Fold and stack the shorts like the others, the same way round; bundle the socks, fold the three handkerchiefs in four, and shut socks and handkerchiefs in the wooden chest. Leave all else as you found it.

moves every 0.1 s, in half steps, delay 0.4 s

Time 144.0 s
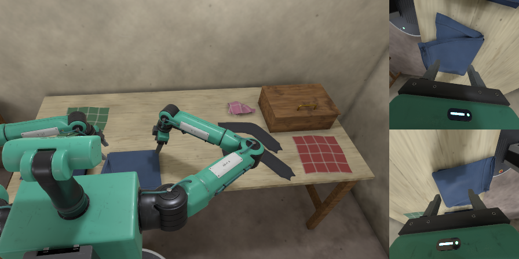C547 R465751452469595496512500401069e563706409 L406751442531595504488500599070e303695406

R484536530497500493500 L493536539496502506500
R480544538496502491500 L491544550495502508500
R481540535496502491497 L493542548495502508497
R485538529496500491500 L492540541497500508500
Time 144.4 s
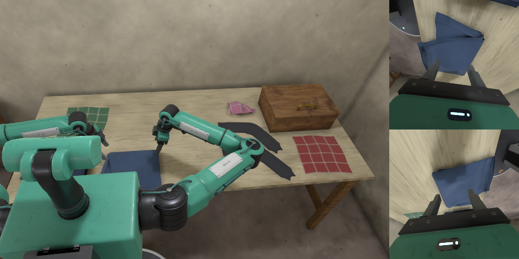C547 R465752452469595496512500401069e562706410 L406752442531595504488500599070e304696407

R487536527497500493500 L493538537496500506500
R486536525499500492500 L493536533494502507500
R488536524499502492496 L494536530495502508500
R490534519497502493500 L495534526497502508500
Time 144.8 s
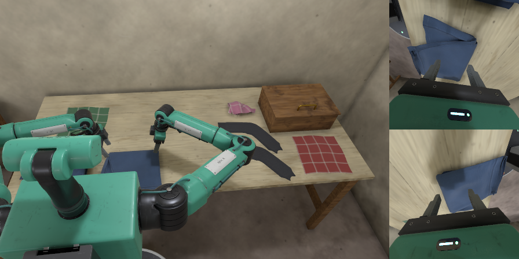C547 R461762460476597493511496401069e553710417 L404762453525597499490504599067e310699411

R492532514497500493500 L495532521497502508497
R495530508496500491500 L496530512496502506500
R498530505497500493500 L498530505496500506500
R500528500499500496500 L498530501498500505500
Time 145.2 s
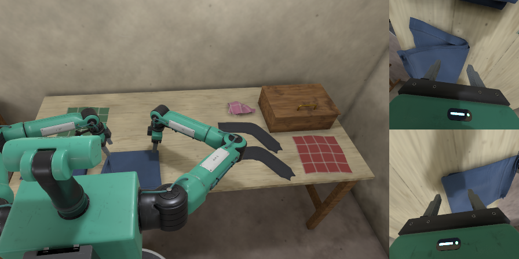C547 R458770466481598491510493401065e547713421 L403770461520598495490508599067e316703414

R501528497 L500528500
R499526498 L499526498
R499524498 L499524498
R499524498 L499524498
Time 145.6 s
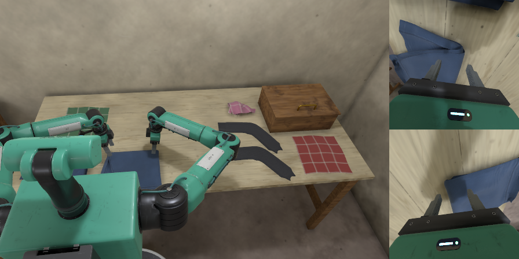C547 R457777468487598488509490401065e542716423 L402777463515598491491511599064e320705416

R499524498 L499524498
R499522498 L499524498
R499520498 L499522498
R499520498 L499520498
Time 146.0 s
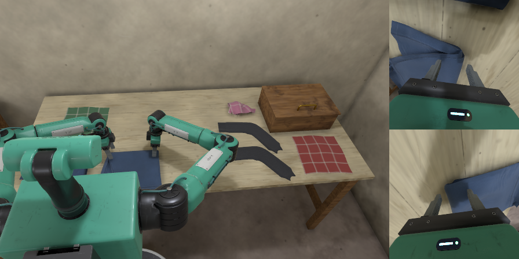C547 R458783468487598488509490401065e542718423 L402783464515598491491511599064e321709416

R499518498 L499518498
R499510498
L499502496
R499502498
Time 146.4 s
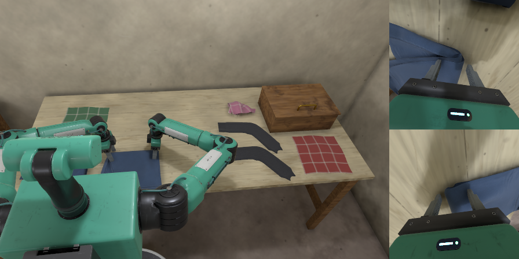C547 R458788468487598489509490401065e541720422 L402788464515598491491511599064e322711416

L499502498
R501502497499500498492 L499502498500500500493
R500502494 L500504494
R501502491500500500491 L500504489500500500491e500498500
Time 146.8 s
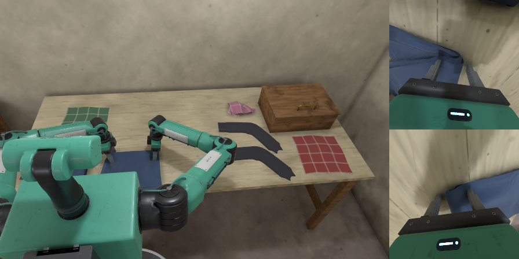C547 R458790468487598489509490401065e541721422 L402790464515599491491510599064e323712415

R499504487 L499504487
R500502489500500500490 L500504489500500500492
R499504487 L499504487
R501504491500500500492 L498506490500500500492
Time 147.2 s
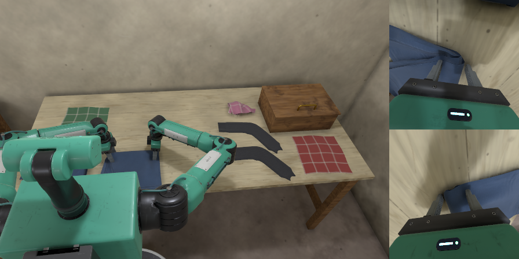C547 R458790468487599489509490401049e541721422 L402790463515598491491510599048e322711415

R500504489 L500506489
R501506491500502500492 L498506490500500500491
R503506490 L498506490
R502506493500500500490 L499508492500500500490
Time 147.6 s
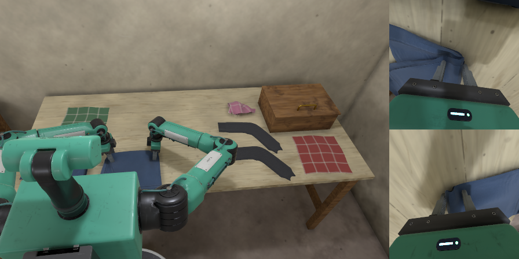C547 R458790466487598489509490401033e542721422 L402790461515598491491511599033e322711415

R501506491 L500508489
R501508491499500498491 L500508489500500500492
R503508490 L500508489
R503508492501500497494 L500510489500500500494
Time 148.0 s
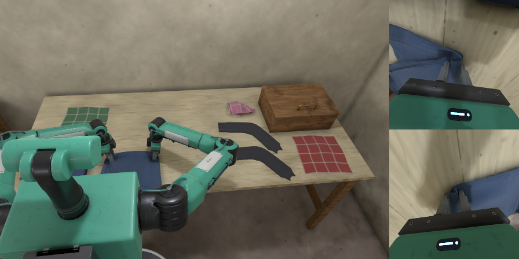C547 R458790465486598489509490401018e542721421 L403790460515598491491511599017e321711415

R503508492500500500494 L500510489500500500494
R503506492500500500494 L501510491
R503500492499500498494 L501504491
R503494492499500498495 L499496492
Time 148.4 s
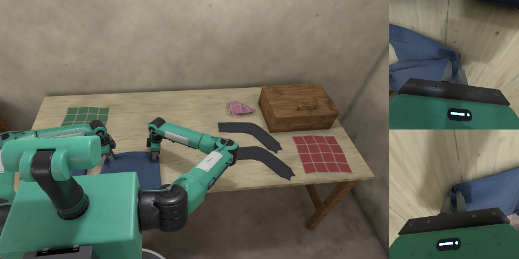C547 R458790464487598489509490401011e543721421 L403790459515598491491510599009e321711415

R503484492 L499486492
R502474493 L500476489
R501466491 L500468489
R501462491 L499462492
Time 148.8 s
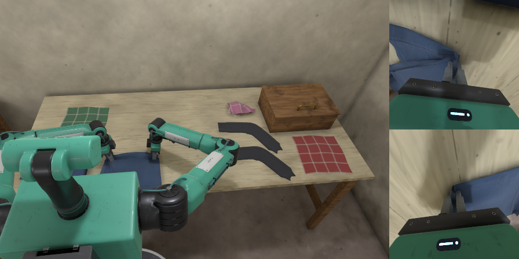C547 R458789463487598489509490401011e543721420 L403789458515598492491510599009e320711414

R500458489 L498458490
R500454489e506476504 L499454487
R499448487 L501450487
R501450487 L501450487498500501500
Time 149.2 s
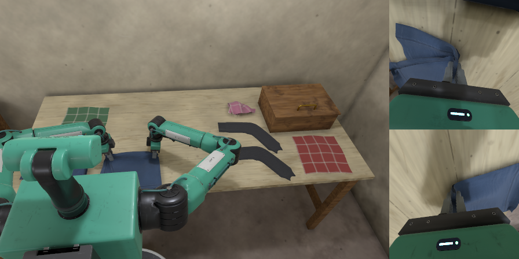C547 R458783461487599489509490401010e545718420 L403783457515598492491510599008e318708414

R500468489 L499466492
hold
R499498498
hold
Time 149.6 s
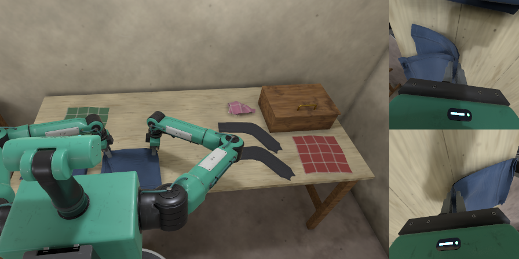C547 R458774459487599489509490401010e547714421 L403774455515598491491510599008e316704414

hold
hold
R501474485 L500476483
R502452471 L501454470
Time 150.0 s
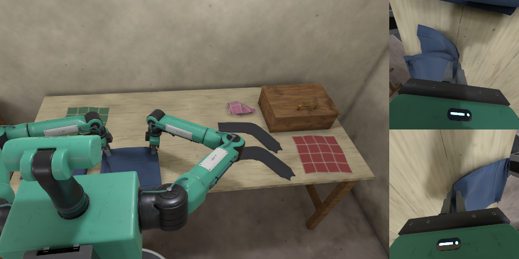C547 R458772459487598489509490401010e548713421 L403772454515598491491511599008e316702414

R504442464 L501442463
R504444464 L503444463
R502446467 L502446465e490468497
R502448467 L502448465
R504448464 L503448463
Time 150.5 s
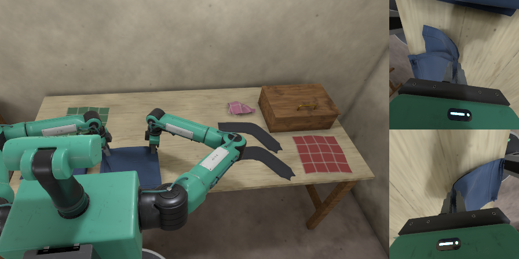C547 R459765455487599489509490401010e550710419 L403766450515598491491510599008e314698413

R504448464 L504448460
R503450463 L502450461
R503450463500498500500 L502450461
R504450460 L504450460500498500500
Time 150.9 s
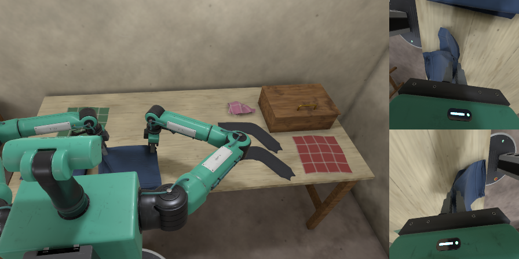C547 R460756449487599489509490401010e552707419 L404756444515598491491510599008e312693412

R504452460498498501500 L505452457
R504452460e507472497 L505452457
R502452461500498500500e506476498 L503452458498498501500
R503452463500498500500e502480499 L501454463
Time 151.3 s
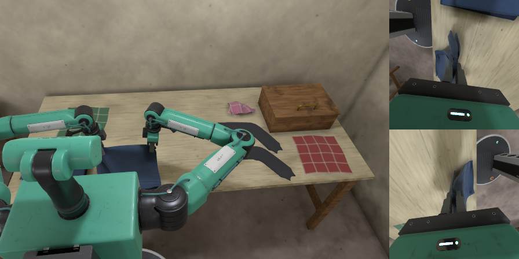C547 R461744440487599489509491401010e556701417 L405744435515598491490510599008e309687411

R503454469e502480499 L502454467500498500500
R503454473 L502456471
R501452476 L503452473
R501456476 L501456474
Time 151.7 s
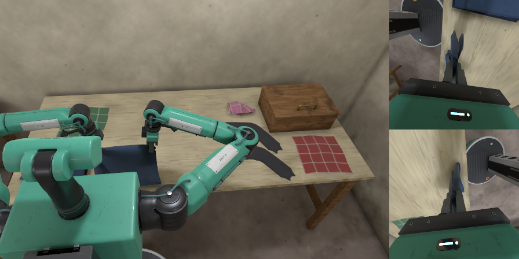C547 R461735433487599489510490401010e557697416 L406735427515598491489510599008e309682410

R500456478 L501456476
R502456482 L501458480
R501458485 L501460485
R500474489 L500474489
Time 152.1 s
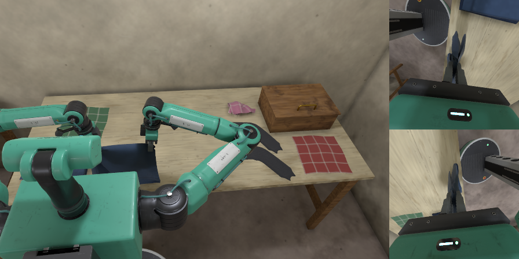C547 R462725427487599489511490401010e558693416 L407725421515599492488510599008e308677409

hold
R499498498
hold
R499498498500498500500
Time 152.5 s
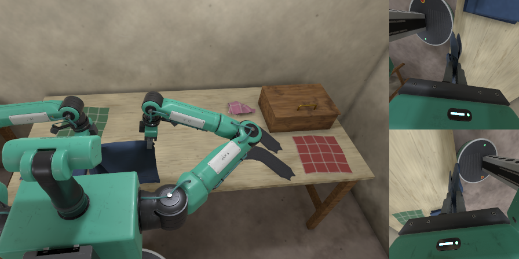C547 R463716424487599489511490401010e558689416 L407717417515599492488510599008e309672409

hold
hold
hold
B500505500
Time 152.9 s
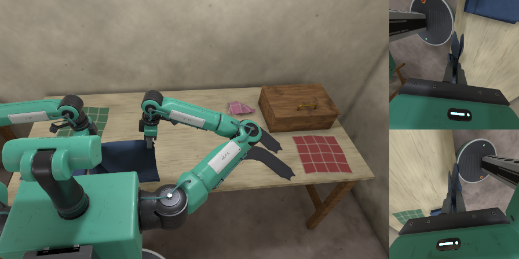C547 R463715423487599488511490401010e557688416 L408716417515598492488510599008e309672409

B499515500
B499526500
B498535500
B498544500
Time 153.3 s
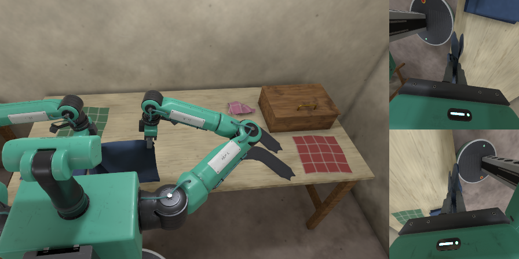C547 R463716423487599488512490401010e557688416 L407716417515599492488510599008e309672409

B497552499
B497558499
B497563500
B497566500
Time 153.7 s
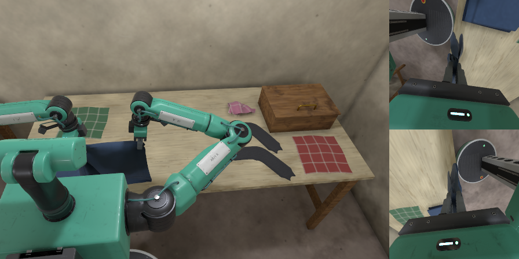C547 R451716422487599488512490401010e547688415 L395716415515599492488510599008e298672407

B497568500
B497567500
B497565500
B497562500
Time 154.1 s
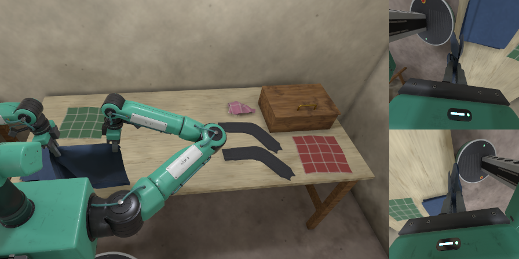C547 R425716417487599488512490401010e523688411 L370716411515599492488510599008e275672403

B497557500
B497549500
B498541500
R506498498 B499533500
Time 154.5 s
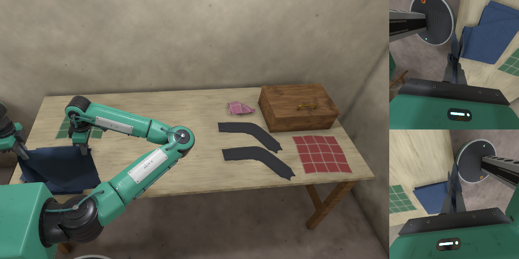C547 R393716412487599488512490401010e488688405 L338716406515598492488510599008e239672398

B499523500
B499512500
hold
hold
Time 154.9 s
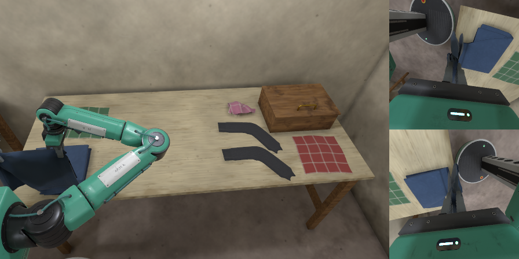C547 R376715409488599489512490401010e473688403 L321716403515598492488510599008e224672395

hold
hold
hold
L497498497
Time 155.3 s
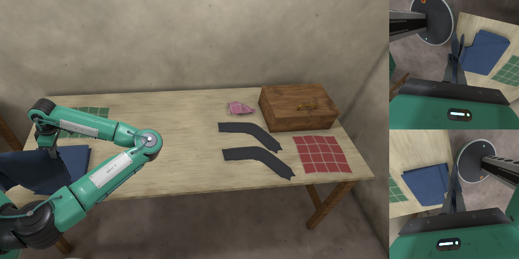C547 R372715409487599488512490401010e467688401 L317716402515598492488510599008e218672394

hold
hold
hold
hold
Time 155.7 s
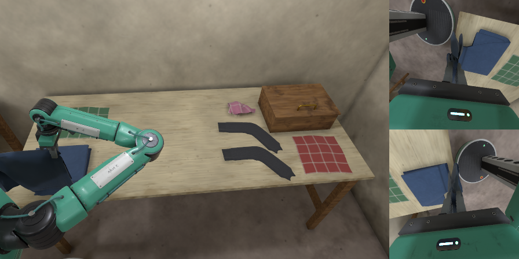C547 R372715409487599488512490401010e467688402 L317716402515598492488510599008e218672394

hold
hold
R497518486 L497518486
R495536476 L493536477
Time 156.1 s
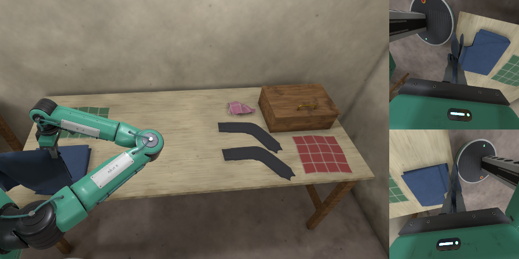C547 R372715409487599488512490401010e467688402 L317716402515598492488510599008e218672394

R493544477 L491544478
R494540483 L491540482
R496538489 L493538488
R496536491 L494536490
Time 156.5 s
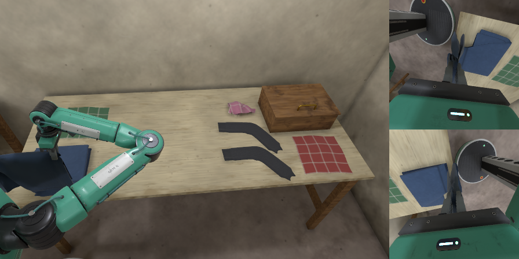C547 R372718407487599488512490401010e467689401 L317719401515598492488510599008e218673394

R498534494 L495534493
R497530497 L495530498
R499526503499500498500 L497528503
R497524510497500499500 L497526510498500501500
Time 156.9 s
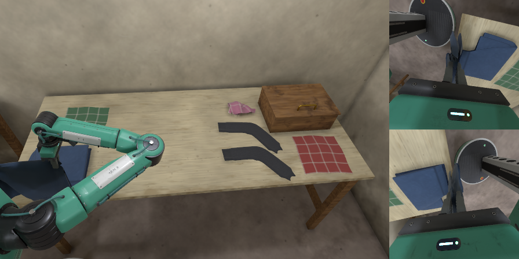C547 R371729404487598488512490401010e468695400 L315729397515598491489510599008e215679394

R496524519 L496524519496500500500
R497522527498500501500 L495522527
R496520534 L493520533
R495518538497500499500 L495520536498500501500e503508503
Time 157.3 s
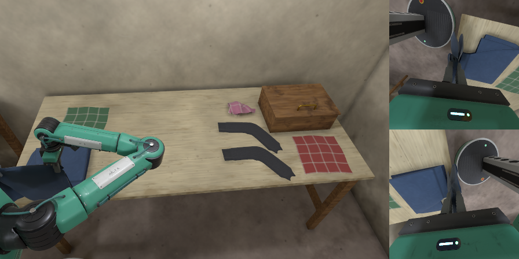C547 R370734405488598488512489401010e467698400 L315735398515598491489511599008e215682394

R495518538 L493518539
R495518538498500501500 L493518539497500499500
R495518538498500501500 L495518536497500499500
R495516538496500500500e485502512 L495518536496500500500
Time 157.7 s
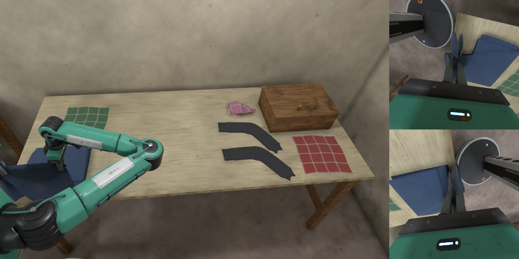C547 R369740412488598485512487402010e466701401 L314740406515598489489513598008e215686394

R495516538495500498500 L495516538496500500500
R496516540496500500500 L494514541496500500500
R495516543496500500500 L494514541496500500500
R495514543496502500500 L495516543496500500500
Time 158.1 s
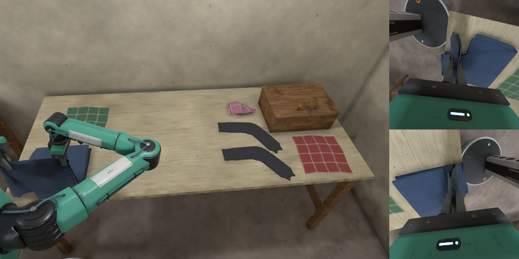C547 R368744420488598483512485402010e464703403 L313744413516598487489515598008e216688394

R495514543496502500500 L493516543496498500500
R495514543496500500500 L493516543494498500500
R495516543496500500500 L494516541494500500500
R495518543496500500500 L494518541495500498500
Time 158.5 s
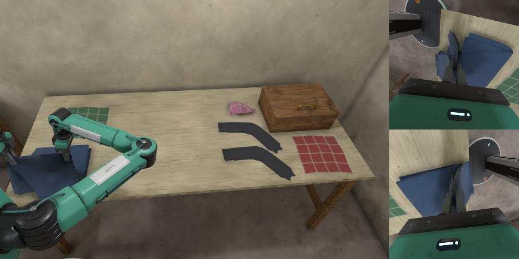C547 R367748429488597479512480403010e460704406 L312748423516597483489519598008e218691396

R495520538496500500500 L494520541496500500500
R495520538495500498500 L493520539496500500500
R495522538 L495522536
R495524538497500499500 L495524538497500499500
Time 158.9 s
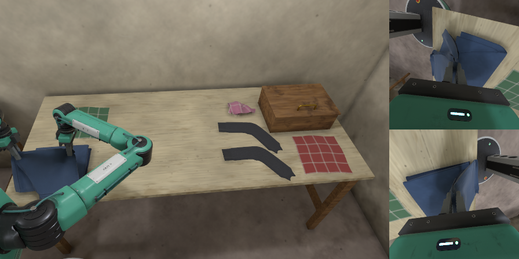C547 R366752439489596475511477403010e455706409 L310752433516596478489524596008e221694398

R495524536496500500500 L495524536496500500500
R496524536496500500500 L494524534496500500500
R496522534497500499500 L495526532496500500500
R496522529497500499500 L495524527
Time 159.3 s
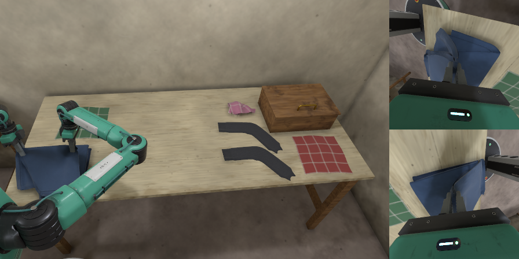C547 R365758449490595471511473404010e448708413 L309758443517595475489527596008e226698401

R497522525 L497522525498500501500
R497522520498500501500 L496522523498500501500
R497520520498500501500 L497522520497500499500
R497520520498502501500 L496522519
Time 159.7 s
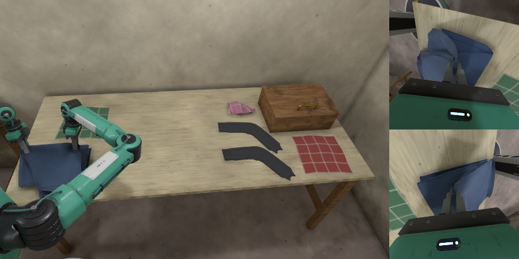C547 R364763456490594468511470405010e443710415 L308763449518594471489531595008e230701402

R498520518497502499500 L496522517498500501500
R499520515497500499500 L498520516498500501500
R499520513 L499520513
R498518511500500500500 L497518510498500501500
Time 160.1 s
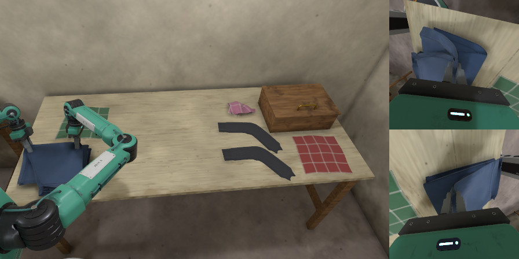C547 R364768461490594467511468406010e439712416 L308768455518594470489533594008e235703404

R500510504 L499510503
hold
R499496498500500500500
R499496498
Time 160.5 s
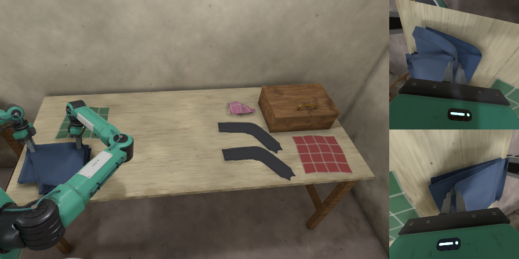C547 R363773465490593465511466407010e435713418 L307773458518593468489534594008e239706405

hold
hold
hold
R501496497 L500496500
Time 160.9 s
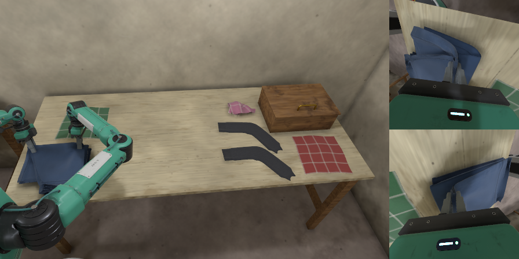C547 R363774466490593465511466407010e434714418 L307774459517593468489534593008e240707406

hold
L499496498
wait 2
R500506504498500501500 L497506503499500498500
R500514511497500499500 L497514510497500499500
R498516511497500499500 L498518511496500500500
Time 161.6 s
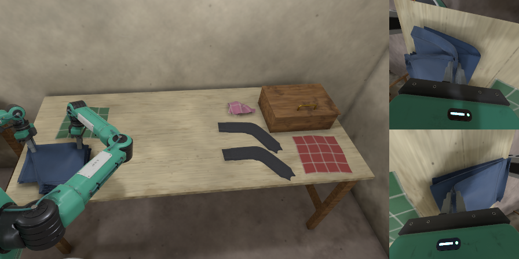C547 R363774465490593465511466407010e434714418 L307774459517593468489534593008e240707406

R500514511497500499500 L497514510
R498510507497500499500 L498510505498500501500
R500504504497500499500 L499506503498500501505
R501500502 L499502503
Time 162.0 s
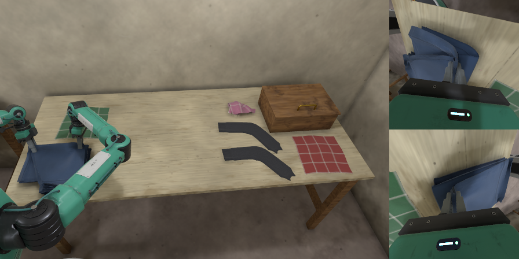C547 R363777467490592463511464407010e431715419 L307777461518592466489536593008e243708406

R500500500500500500510 L501498502500500500507
R500498500
hold
R499496498500500500497 L499498498
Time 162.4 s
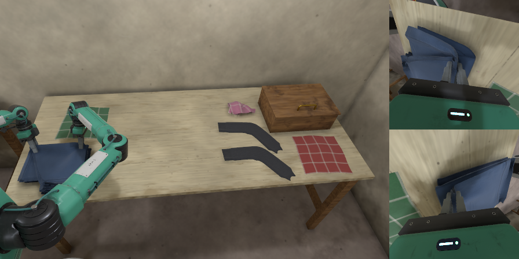C547 R363778469491592461511462408010e428716419 L307778462518592465489537592013e245709407

hold
R499498498
R499498498500500500512 L499498498500500500510
L499496498
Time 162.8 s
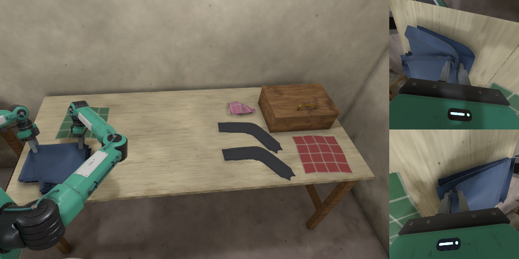C547 R363778469491592461511462408020e428716419 L307778463518592465489537592020e245709407

R499496498
hold
R499496498500500500510 L499498498500500500510
hold
R500496500502500499500 L500496500
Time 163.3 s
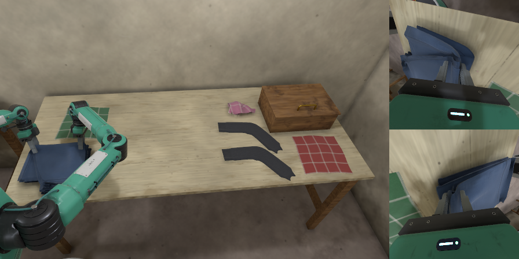C547 R363778469491592461511462408030e428716420 L307778463518592465489537592030e245709407

R498494505506500500500 L498494505504500500500
R498492511509500501503 L498490511509500501503
R498488518511500502500 L496488519511500500500
R497484525511500502500 L496486523511500500500
